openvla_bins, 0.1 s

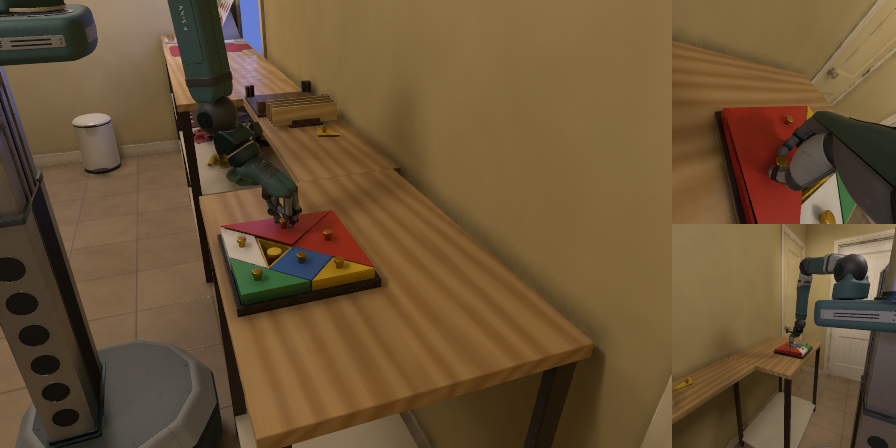R -105 -8 997, 6 80 60, 82 30 -49, 6, tips 15 33 124, 16 64 124, 6 44 66. Base. Camera 532, -1 -88 -48

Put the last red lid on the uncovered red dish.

128 127 127 128 128 129 21 128 126 128 128 129 129 128 128 129 128 128 128
